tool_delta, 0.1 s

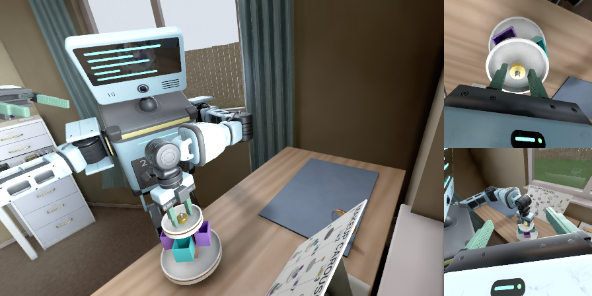R -429 42 468, 94 34 1, 3 -6 -100, 110. L -175 401 450, 1 100 0, 64 -1 77, 44. Base. Camera 589, -6 40 91, 99 14 0

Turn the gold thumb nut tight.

R500500500 L501500501501501447500 B500500500
